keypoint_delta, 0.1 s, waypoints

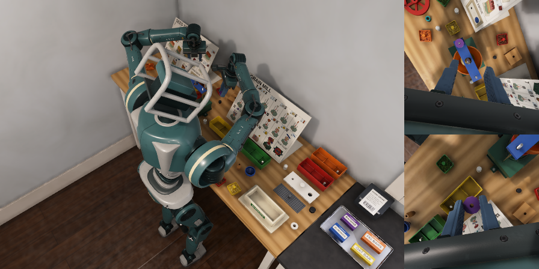R 100 1105 1117, -29 95 -5, -16 0 99, 26. L -40 1008 1264, 0 95 31, 100 0 1, 43. Base. Camera 1371, 0 79 61, 100 0 0

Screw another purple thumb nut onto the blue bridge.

R500500500496501525504501474 L500500500499500500499499500 B500506500
